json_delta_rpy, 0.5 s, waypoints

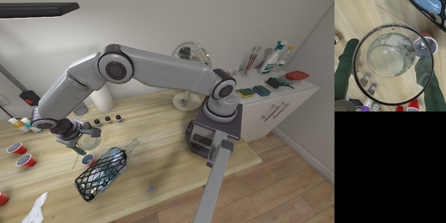R 446 325 119, 18 -19 -97, -15 97 -21, 87. Camera 38 388 548, 32 -62 -71, -89 -46 0

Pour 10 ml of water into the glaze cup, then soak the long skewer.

{"arm": {"position": {"x": 14.5, "y": 25.7, "z": 17.0}, "rotation": {"roll": -10.2, "pitch": 3.8, "yaw": 44.0}, "grip": 0.55}}
